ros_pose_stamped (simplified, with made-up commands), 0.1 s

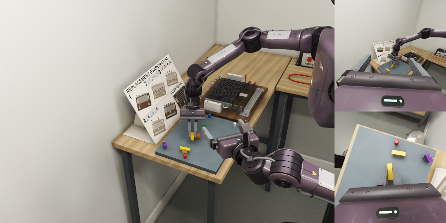R 590 -105 70, -2 43 -90, 100 6 0, 13. L 457 276 403, 44 -90 -7, -90 -44 -2, 110. Base. Camera 467 1142 1045, 15 -82 -56, -99 -15 -5
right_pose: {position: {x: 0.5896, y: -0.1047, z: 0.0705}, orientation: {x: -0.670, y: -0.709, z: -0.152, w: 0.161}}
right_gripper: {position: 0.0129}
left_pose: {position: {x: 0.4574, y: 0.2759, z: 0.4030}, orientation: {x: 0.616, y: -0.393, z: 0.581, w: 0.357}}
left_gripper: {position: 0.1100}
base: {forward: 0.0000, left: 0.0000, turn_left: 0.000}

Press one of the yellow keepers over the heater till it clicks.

right_pose: {position: {x: 0.5710, y: -0.1393, z: 0.0908}, orientation: {x: -0.715, y: -0.663, z: -0.162, w: 0.151}}
right_gripper: {position: 0.0001}
left_pose: {position: {x: 0.4569, y: 0.2748, z: 0.4033}, orientation: {x: 0.617, y: -0.394, z: 0.581, w: 0.356}}
